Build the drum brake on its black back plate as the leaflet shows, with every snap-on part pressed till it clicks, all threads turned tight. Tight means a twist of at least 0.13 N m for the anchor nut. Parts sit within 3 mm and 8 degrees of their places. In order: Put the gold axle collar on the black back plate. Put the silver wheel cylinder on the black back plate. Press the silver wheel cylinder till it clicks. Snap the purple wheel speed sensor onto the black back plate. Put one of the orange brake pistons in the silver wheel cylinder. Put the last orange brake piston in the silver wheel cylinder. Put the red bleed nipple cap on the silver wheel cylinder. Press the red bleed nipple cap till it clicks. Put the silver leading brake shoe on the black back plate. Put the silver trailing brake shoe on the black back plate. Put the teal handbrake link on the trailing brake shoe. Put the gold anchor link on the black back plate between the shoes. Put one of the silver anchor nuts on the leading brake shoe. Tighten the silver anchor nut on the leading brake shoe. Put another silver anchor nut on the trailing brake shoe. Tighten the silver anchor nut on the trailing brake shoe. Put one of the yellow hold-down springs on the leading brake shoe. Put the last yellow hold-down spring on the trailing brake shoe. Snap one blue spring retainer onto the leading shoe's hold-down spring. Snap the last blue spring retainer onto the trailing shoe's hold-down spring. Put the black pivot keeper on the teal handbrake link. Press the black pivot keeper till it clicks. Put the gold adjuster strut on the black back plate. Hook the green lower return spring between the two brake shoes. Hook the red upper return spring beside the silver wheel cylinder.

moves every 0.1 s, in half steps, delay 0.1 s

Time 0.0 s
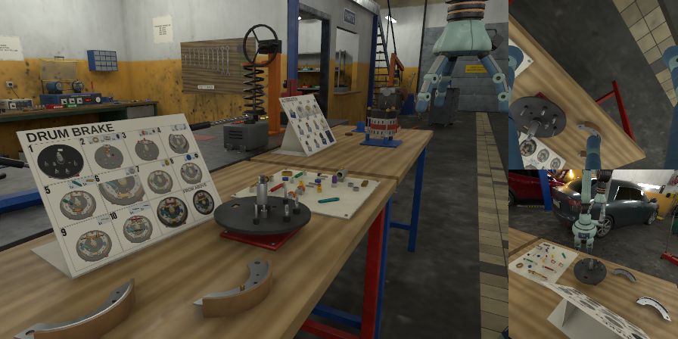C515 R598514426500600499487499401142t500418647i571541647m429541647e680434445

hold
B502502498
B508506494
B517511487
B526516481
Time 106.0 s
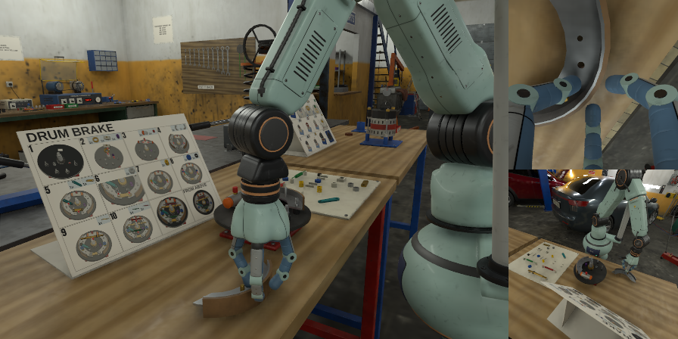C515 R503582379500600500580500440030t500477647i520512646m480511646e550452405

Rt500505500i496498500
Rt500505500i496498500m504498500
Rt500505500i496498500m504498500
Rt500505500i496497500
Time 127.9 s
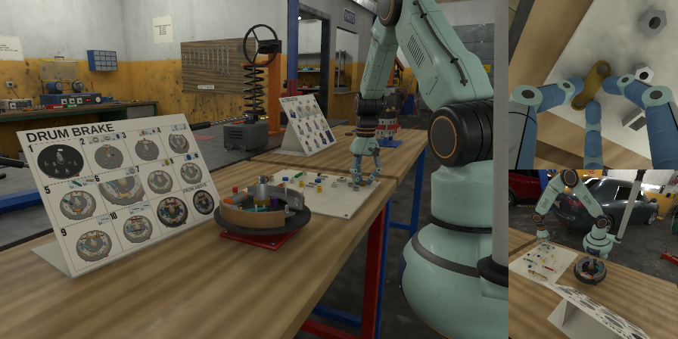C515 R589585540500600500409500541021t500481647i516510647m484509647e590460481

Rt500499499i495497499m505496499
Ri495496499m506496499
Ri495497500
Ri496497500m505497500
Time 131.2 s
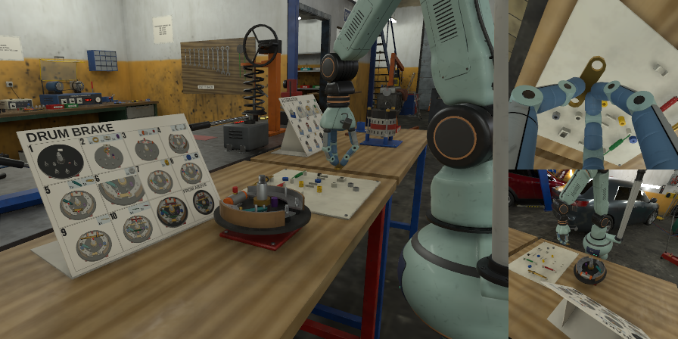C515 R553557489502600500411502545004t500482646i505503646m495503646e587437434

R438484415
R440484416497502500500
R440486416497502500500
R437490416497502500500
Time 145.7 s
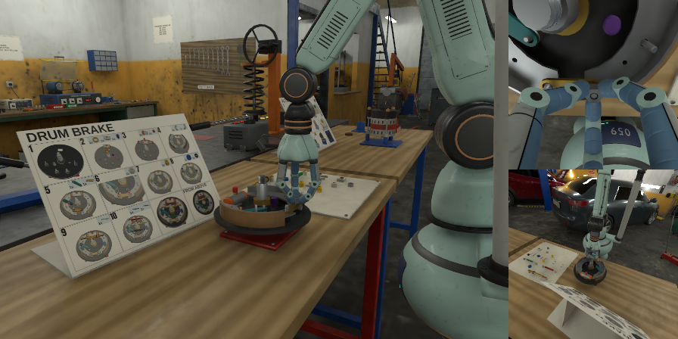C515 R524568444500600500594500534010t500488646i512507645m488507646e577439430

R500508500500522500500t500499500i501500500m499500500
Rt500497500i502501500m497501500
Rt500497500
Rt500498500
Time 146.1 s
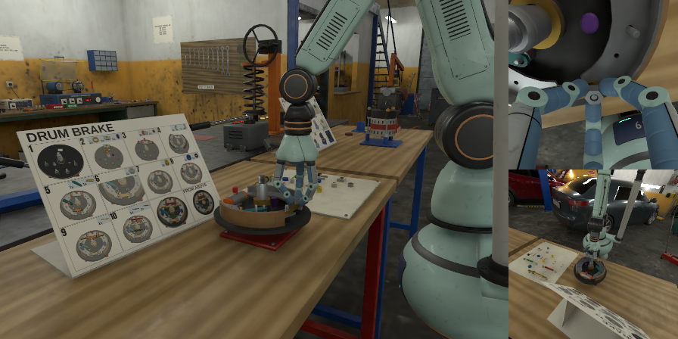C515 R524569444500600500597500525015t500486646i514508646m486508646e576439430

R502502501500492500500
R502498501500452500500t500498501i500501500
R500492500500408500500t500498501
R500488500500388500500i499500500
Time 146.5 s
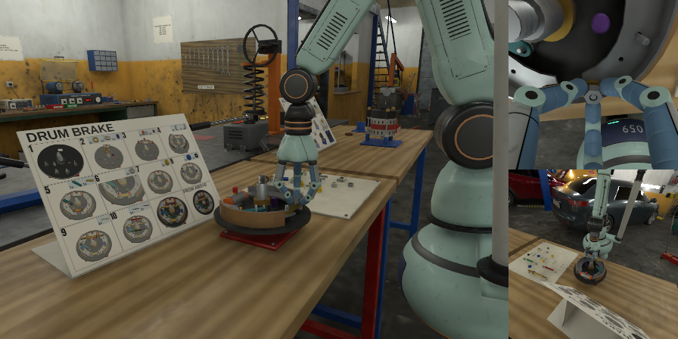C515 R524568444500600500582500557017t500484646i515509646m485508646e577438429

R500488500500384500500m501500500
R500492500501384498500t500501500
R500496500501386498500t500500499i500499500
R500498500500386500500t500499500i501500500m499500500
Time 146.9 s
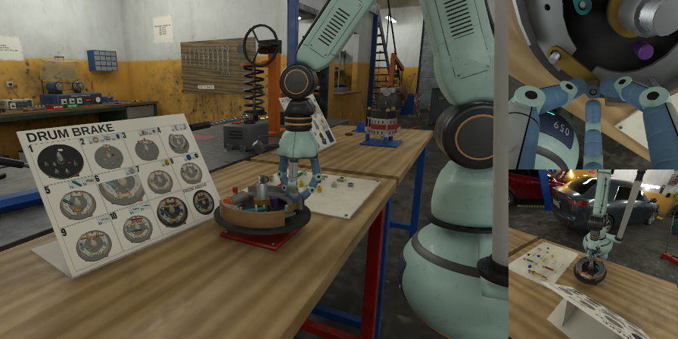C515 R524566444500600501509499600016t500484646i514508646m486508646e579438429

R500498500500386500500
R500500500500388500500i502501501m498501501
R500500500498384499500
R500500500498386499500t500499500
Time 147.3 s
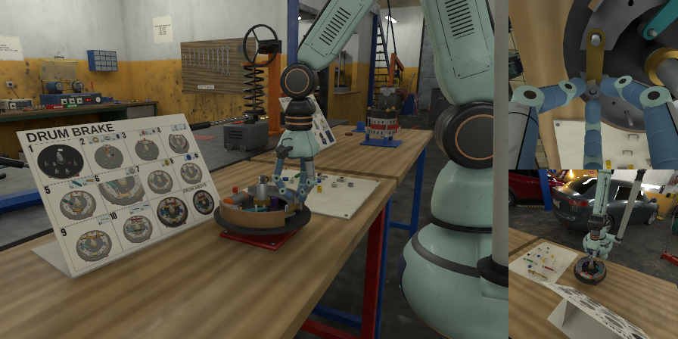C515 R524566444500600500430500571019t500483646i515509646m484509646e579438429

R500500500500384500500
R500500500500386500500
R500500500501388498500
R499500502501386498500
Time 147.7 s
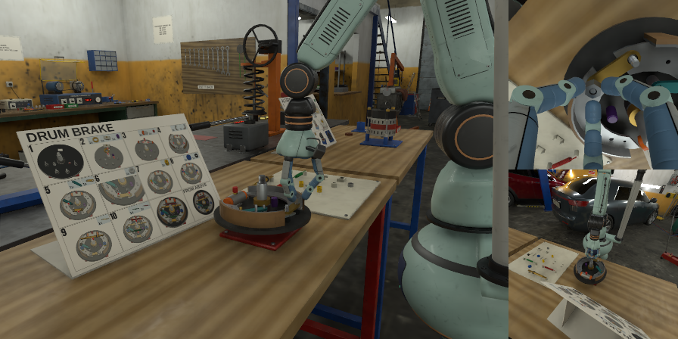C515 R524566444500600500400500492020t500482646i516509647m484509647e579438429

R500500500500384500500
R500500500500386500500
R500500500500388500500
R500502500500384500500
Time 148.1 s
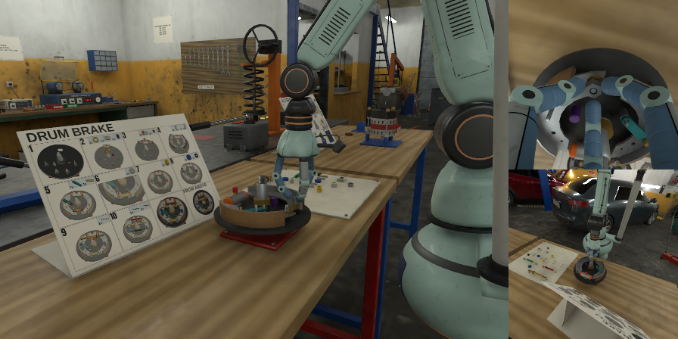C515 R524566444499600500443500418020t500482646i516509647m484509647e579438429

R500504500501386498500
R500504500501384498500
R500504500500386500500
R500504500500388500500
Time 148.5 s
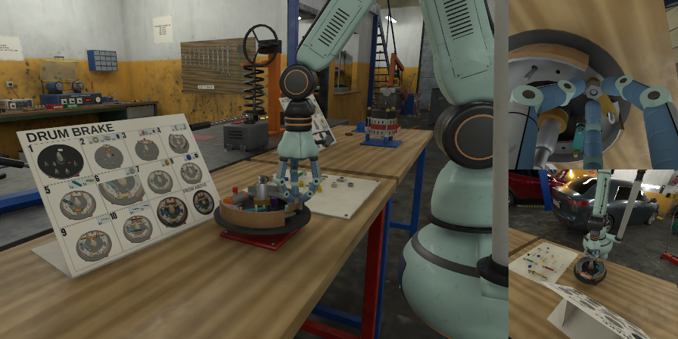C515 R524567444500600500525500403020t500482646i516509647m484509647e578438429

R500504500500392500500
R500504500500432500500
hold
hold
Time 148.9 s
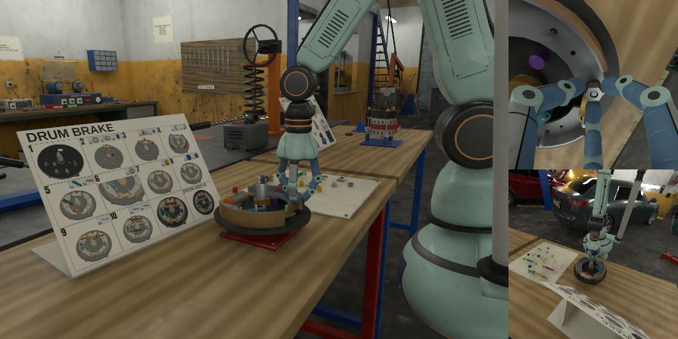C515 R524567444499600500570500429020t500482646i516509647m484509647e578438429

R500500500500500500500
hold
Rt500504500i495497500m504498500
hold
Rt500504500m505497500
Rt500505500i499500499m503499500
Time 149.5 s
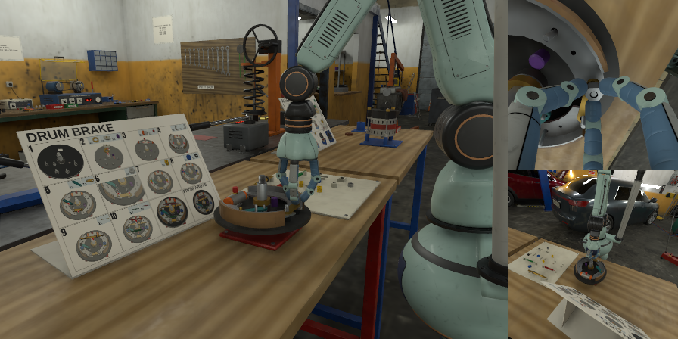C515 R524567444499600500570500429014t500485647i513508648m487508647e578438429

Rt500504498i493496496m506497497
Rt500511494i483491490m515491490
R500500500500508500500t500514492i478487487m520488487
R500500500500548500500i480488487
R500500500500592500500m518489488
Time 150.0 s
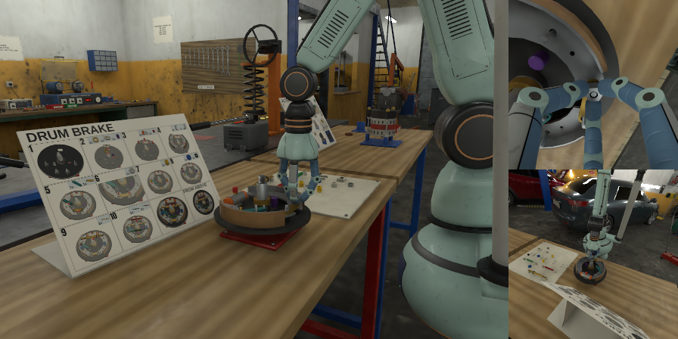C515 R524567444500600500557500418011t500487646i512507647m488507646e578438429

R500498500500610500500t500514492i479489487m519489487
R500498500500614500500t500516491i476488485m522488485
R500500500500614500500t500518489i474486482m524486483
R500500500500614500500t500519489i473485481m525486482
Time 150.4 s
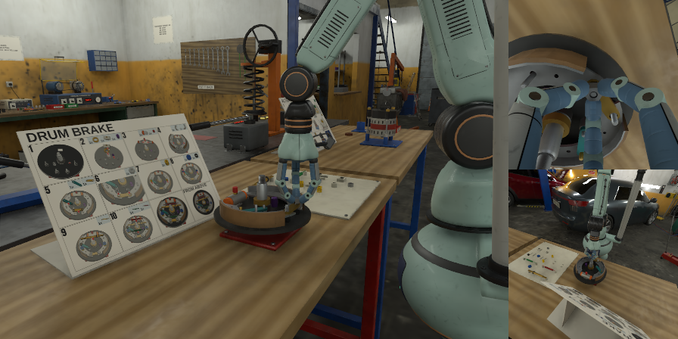C515 R524567445500600500477500403011t500487646i512507647m488507646e577438429

R498498499500616500500
R498498499500616500500
R500500500500614500500
R500500500500616500500
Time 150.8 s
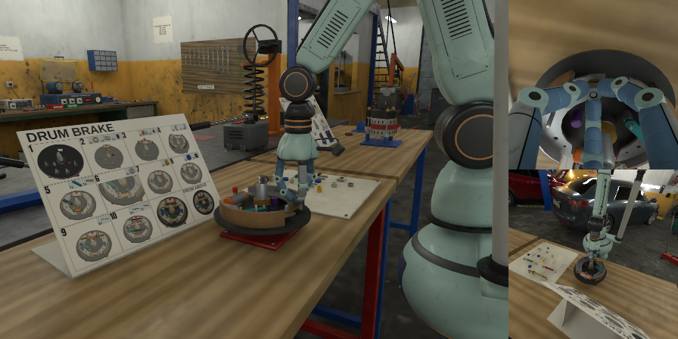C515 R524567444500600500411500455011t500487646i512506646m488507646e577438429

R498498499502616501500
R498498499502616501500
R500500500499614502500
R500500500499616502500
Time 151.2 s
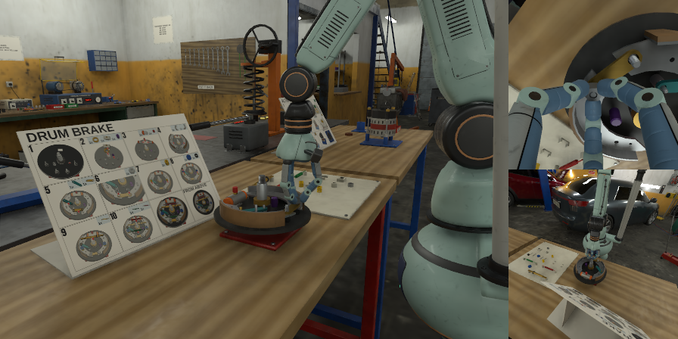C515 R524568444500600500408500539011t500487646i512506646m488507646e577438429

R500500500500616500500
R500500500500614500500
R500500500500614500500
R500500500500614500500
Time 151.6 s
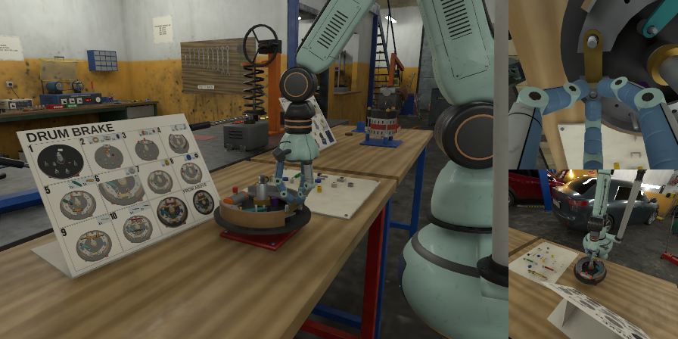C515 R524568444500600500472500596011t500487646i512506646m488507646e577438429

R500500500502614501500
R500500500502614501500
R500500500500614500500
R499500502500614500500
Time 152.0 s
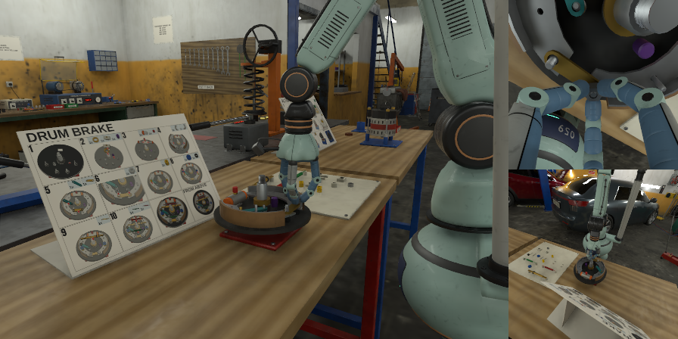C515 R524568444500600500555500584011t500487646i512506646m488507646e577438429

R500500500500616500500
R500500500500606500500t500515492i480489487m520489487
R500500500500566500500t500505497i492496496m507496496
Rt500499500i501500500m499500500
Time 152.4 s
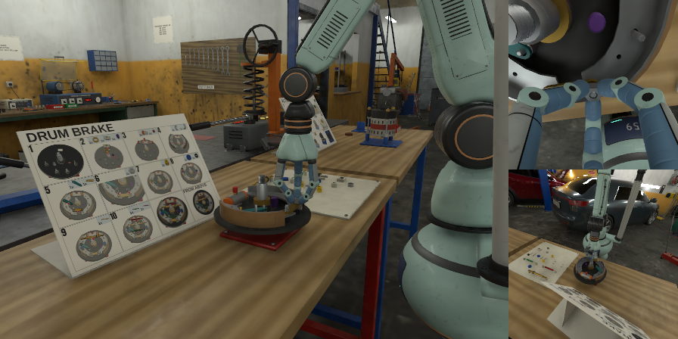C515 R524568444500600500596500526011t500487646i512507647m488507646e577438429

R500500500500504500500t500497500i502501500m497501500
Rt500497500i502501500m498501500
hold
hold
Ri501501500m499501500
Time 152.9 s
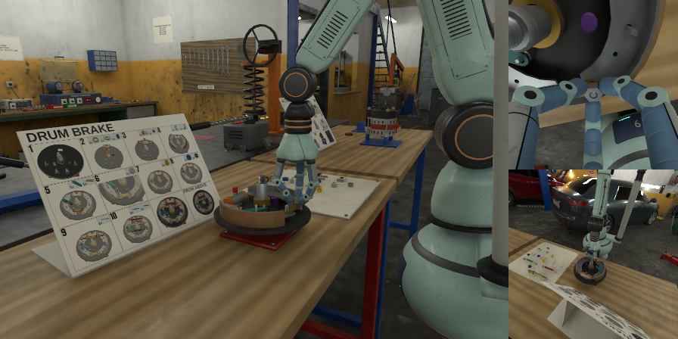C515 R524568444500600500597500524018t500483646i515508647m485508647e577438429

R500500500500492500500
R500496500500450500500m499501500
R500494500500408500500t500499501
R500494500500390500500
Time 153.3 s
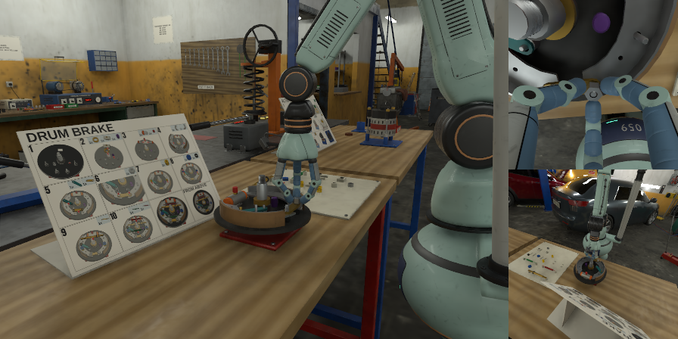C515 R524567444500600500582500557019t500483646i516509647m485509647e578438429

R500494500500386500500
R500494500500386500500
R500496500500386500500
R500498500500384500500
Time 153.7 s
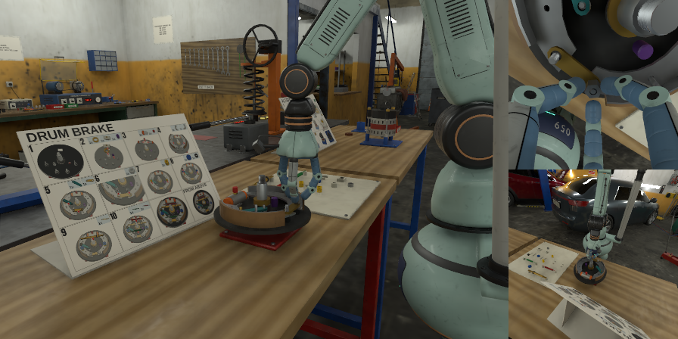C515 R524566444500600500508500600020t500482647i516509647m484509647e579438429

R500500500500386500500
R500500500498386499500
R500500500500388497500
R499500502500386500500
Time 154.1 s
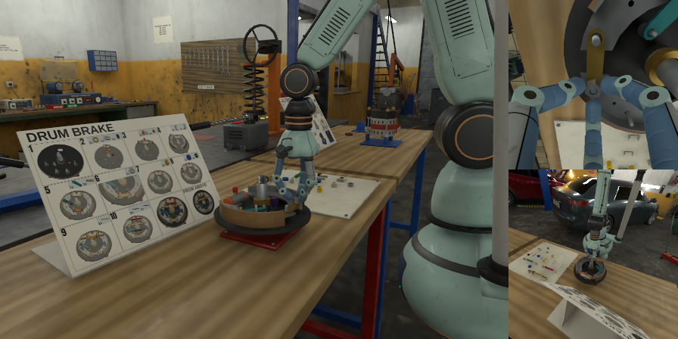C515 R524566444500600500429500571020t500482647i516509647m484509647e579438429

R500500500500386500500
R500500500500386500500
R500500500500386500500
R500500500500386500500
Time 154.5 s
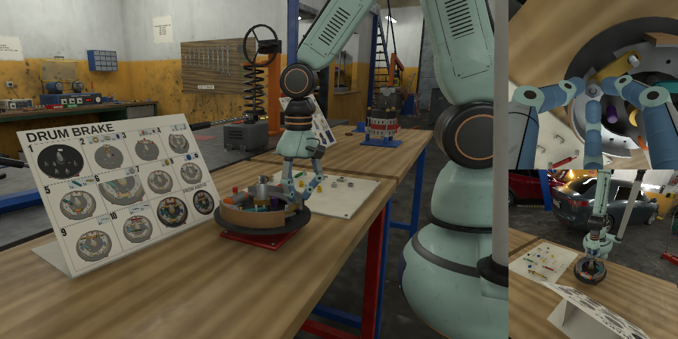C515 R524566444500600500400500491020t500482647i516509647m484509647e579438429

R500500500501386498500
R500500500501386498500
R500500500500388500500
R500502500500384500500
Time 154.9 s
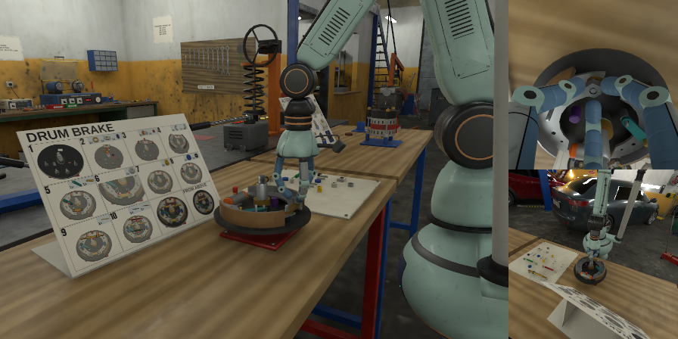C515 R524566444500600500442500419020t500482647i516509647m484509647e579438429

R500504500500384500500
R500504500500386500500
R500504500501388498500
R500506500501384498500
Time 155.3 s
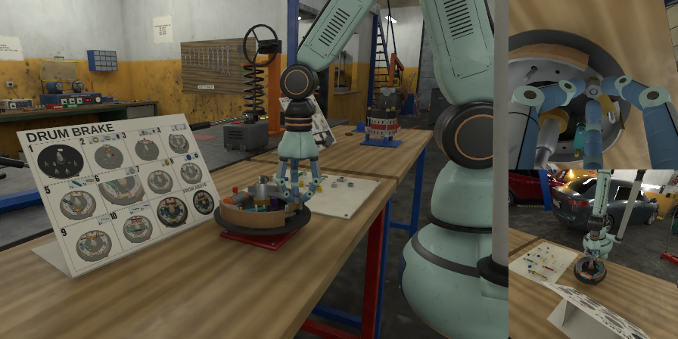C515 R524567444500600500525500403020t500482647i516509647m484509647e578438429

R500506500500392500500
R500504500500434500500
hold
R500500500500496500500
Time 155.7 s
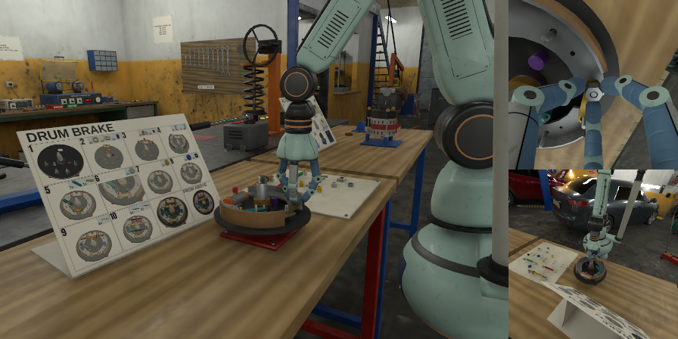C515 R524567444500600500570500428020t500482647i516509647m484509647e577438429

hold
hold
Rt500506500i495497500m504497500
hold
Rt500506500i495497500m504497500
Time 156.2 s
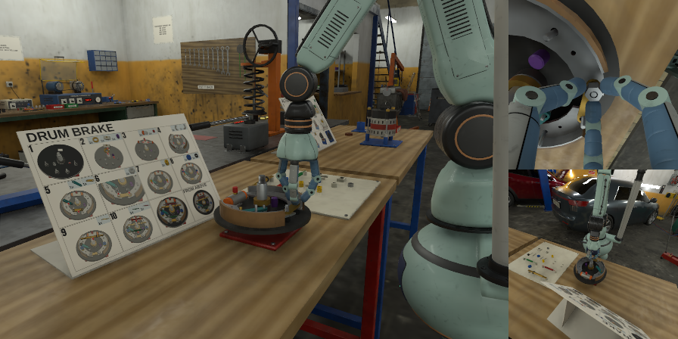C515 R524567444500600500570500429015t500485647i514508648m486508647e577438429

Rt500502499i497499498m502499499
Rt500510495i487493493m511494494
Rt500517490i478488485m521488486
R500500500500508500500t500522487i472484480m526485481
R500500500500550500500
R500500500500592500500t500518489i476486483m522487484
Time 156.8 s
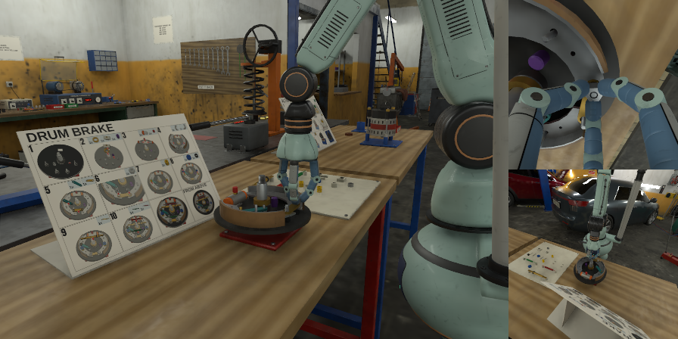C515 R524568445500600500564500423011t500487646i512507647m488507646e577438429

R500500500500610500500t500516491i479488486m519489487
R500500500500614500500t500518490i477487484m521487485
R498498499500612500500t500520489i475486482m524486483
R498500499500616500500t500521488i473485480m525485482
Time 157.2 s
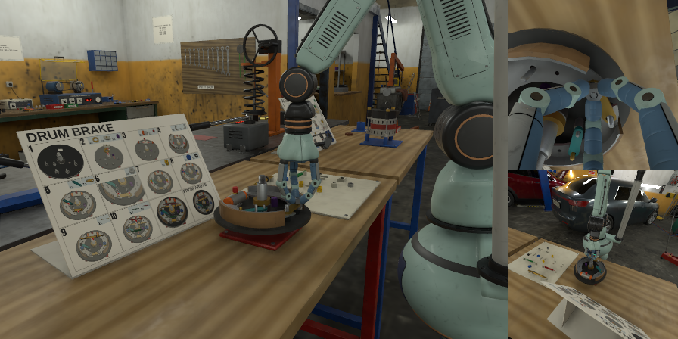C515 R524568445500600500487500401011t500487646i512507647m488507646e577438429

R500500500500614503500
R498498499500614503500m524486482
R498500499500614500500
R498500499500612500500
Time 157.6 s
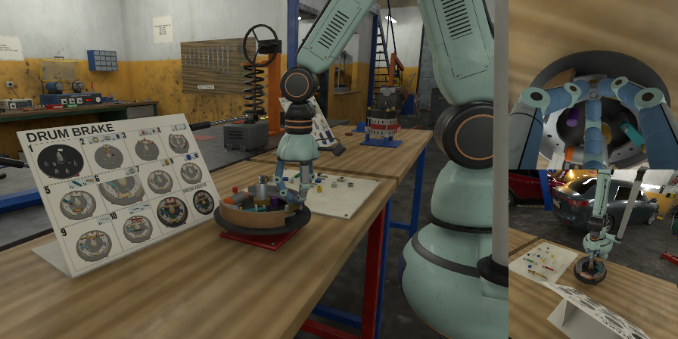C515 R524568444500600500416500446011t500487646i512506647m488507646e577438429

R498500499500616500500
R498500499499616502500
R498500499499614502500
R499500502500614500500
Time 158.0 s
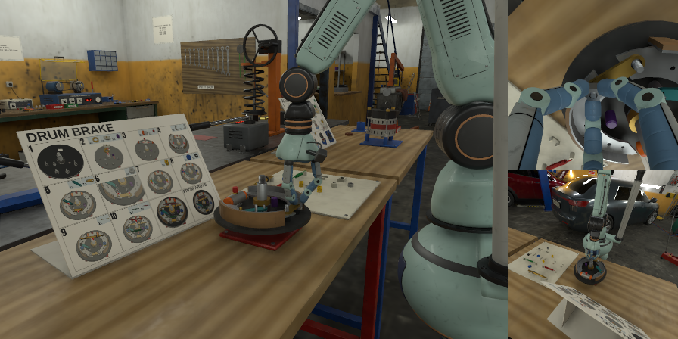C515 R524568444500600500404500529010t500487646i512507646m488506646e577438429

R499500502500616500500
R498500499502616501500
R500500500502616501500
R499500502500616500500
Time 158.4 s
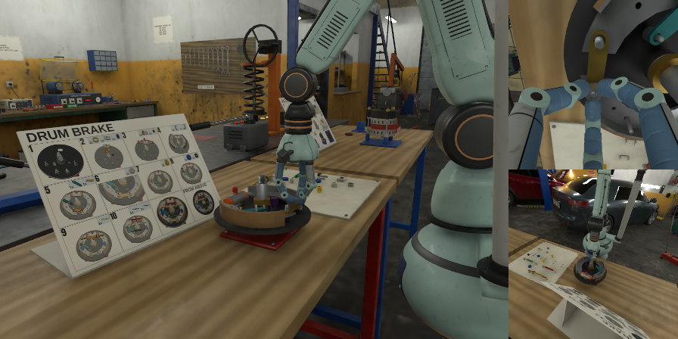C515 R524568444500600500462500592010t500487646i512507646m488507646e577438429

R499500502500614500500
R500500500500614500500
R500500500502614501500
R500500500502614501500
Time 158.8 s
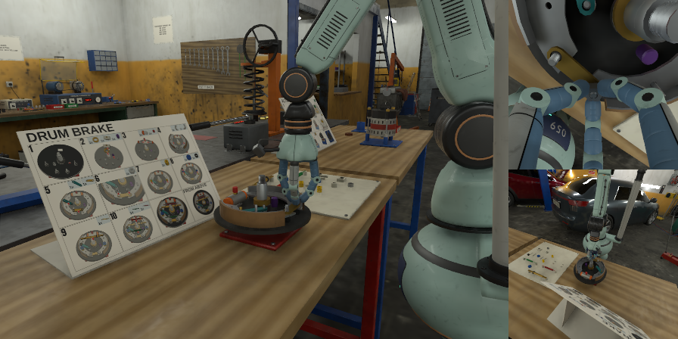C515 R524568444500600500546500589010t500487646i512507646m488507646e577439429

R500500500500616500500
R500500500500608500500t500516491i480488486m519489487
R500500500500566500500t500506497i493496496m507496496
R500500500500524500500t500499500i501501500m499500500
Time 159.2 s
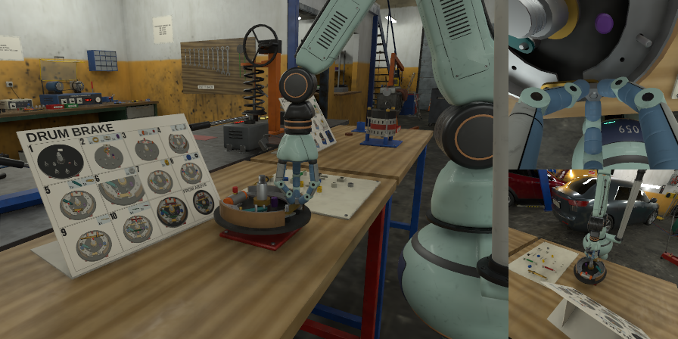C515 R524568444500600500596500529011t500487646i512507647m488507646e577439429

Rt500497500i502502500m497501500
Rt500496500i503502500m497501500
hold
hold
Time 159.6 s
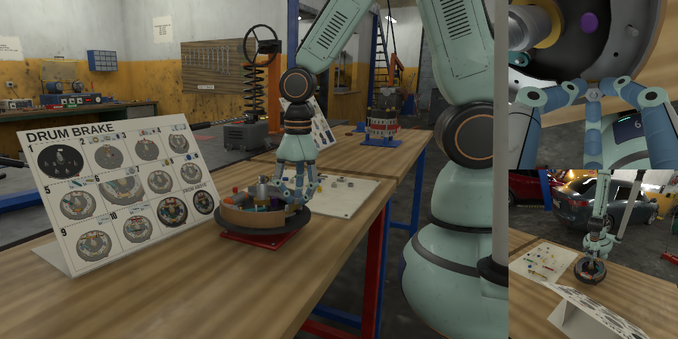C515 R524568444500600500597500525018t500483647i515509647m485508646e577439429

Rt500499500
R500498500500492500500
R500496500500452500500m500501500
R500494500500408500500
